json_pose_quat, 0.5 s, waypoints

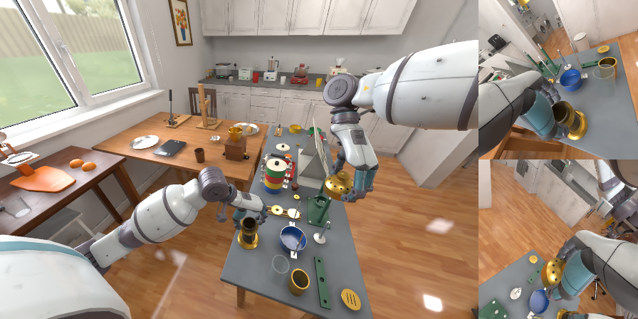R 638 -44 362, 0 1 -100, -86 -52 -1, 72, tips 24 10 153, 30 102 154, 5 103 154. L 527 195 128, -1 -1 -100, -75 66 0, 63, tips 22 -16 153, 30 -100 155, 6 -100 155. Base. Camera 191 44 700, 70 41 -59, 51 -86 0
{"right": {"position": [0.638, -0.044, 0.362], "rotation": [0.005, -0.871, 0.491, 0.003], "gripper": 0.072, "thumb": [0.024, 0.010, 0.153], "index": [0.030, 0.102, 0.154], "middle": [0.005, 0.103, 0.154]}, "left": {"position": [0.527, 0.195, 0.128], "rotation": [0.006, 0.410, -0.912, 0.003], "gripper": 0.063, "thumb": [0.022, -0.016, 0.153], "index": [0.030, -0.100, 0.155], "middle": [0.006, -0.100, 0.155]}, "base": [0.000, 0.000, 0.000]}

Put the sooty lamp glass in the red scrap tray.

{"right": {"position": [0.638, -0.044, 0.364], "rotation": [0.006, -0.871, 0.491, 0.002], "gripper": 0.057, "thumb": [0.024, 0.028, 0.152], "index": [0.029, 0.091, 0.153], "middle": [0.005, 0.096, 0.153]}, "left": {"position": [0.527, 0.195, 0.124], "rotation": [0.005, 0.410, -0.912, 0.003], "gripper": 0.049, "thumb": [0.022, -0.025, 0.152], "index": [0.030, -0.093, 0.154], "middle": [0.006, -0.095, 0.154]}}
